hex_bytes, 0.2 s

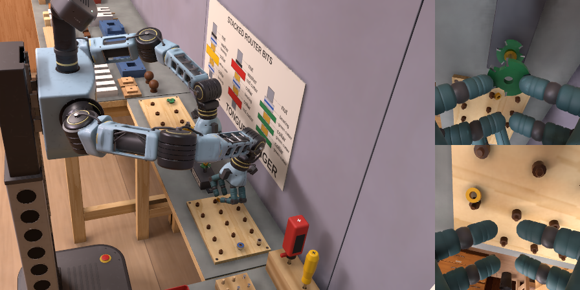R 99 989 1138, -30 94 -13, 61 8 -79, 14, tips 19 -15 109, 19 15 109, -19 15 108, -19 -14 108. L 50 922 1289, 9 99 -14, 84 1 55, 20, tips 19 17 109, 19 -19 110, -19 -9 105, -19 9 105. Base. Camera 1044, 5 57 82, 100 -9 0

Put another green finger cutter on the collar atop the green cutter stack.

7FF7FC807800800800DF28008008008008008008008008008008008007E47FD82C800800800F2B80080C8028008107EB800800800800800800800800800
